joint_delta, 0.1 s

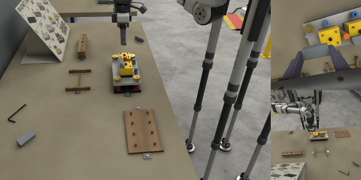R joints 57 104 -76 123 -71 94 71, 620 48 154, 0 -1 -100, 5 100 -1, 56. Torso joints 621. Base. Camera 688 1062 608, -10 -81 -58, -99 11 2

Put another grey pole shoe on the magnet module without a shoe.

R433501485462490499503490 B500500500
